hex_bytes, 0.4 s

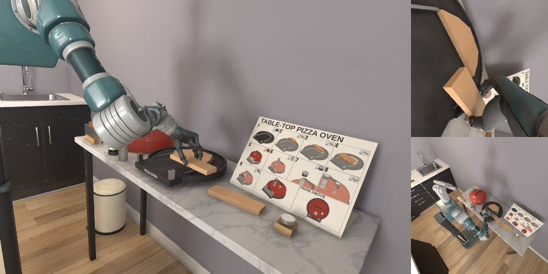R -22 329 859, 42 82 -38, 68 -1 73, 50, tips 15 13 124, 23 78 126, 7 78 125, -10 43 56, -22 41 51. Base. Camera 1284, 2 26 96, 100 -9 0

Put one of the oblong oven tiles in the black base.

B7B91957B7EF7E380DA2B800800800800800800800800800800800800800800800800800800
